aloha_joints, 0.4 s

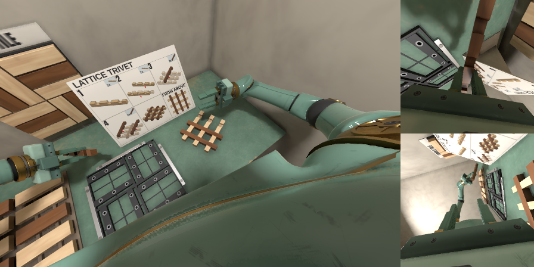R joints 35 51 -46 82 -52 84 -36, 447 -193 179, -1 100 0, -2 0 -100, 46. L joints 44 72 -60 107 -90 43 67, 465 279 117, 37 -60 -70, 77 -23 60, 19. Torso joints 369. Base. Camera 116 -29 569, 45 -22 -86, -43 -90 0
[0.768, 1.264, -1.043, 1.864, -1.579, 0.755, 1.177, 0.17, 0.619, 0.893, -0.796, 1.426, -0.910, 1.470, -0.634, 0.42, 0.369, 0.000, 0.000, 0.000]

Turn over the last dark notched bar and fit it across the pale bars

[0.590, 1.149, -0.927, 1.944, -1.260, 0.599, 0.691, 0.00, 0.618, 0.894, -0.796, 1.427, -0.909, 1.469, -0.634, 0.42, 0.369, 0.000, 0.000, 0.000]
